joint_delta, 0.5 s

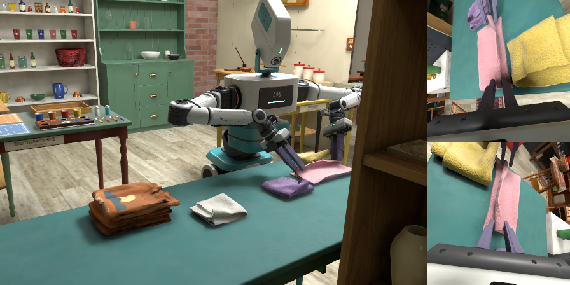R joints 89 66 -97 140 -123 50 -13, 418 -113 814, 48 47 -74, 84 0 55, 28. L joints 79 66 -86 140 -121 54 -17, 417 113 814, 48 -47 -74, -84 0 -54, 19. Torso joints 214. Base. Camera 1424 -1207 1350, -79 54 -29, 56 83 2

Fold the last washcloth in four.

R506506503503516502493500 L503508503506506501497509 B500500500
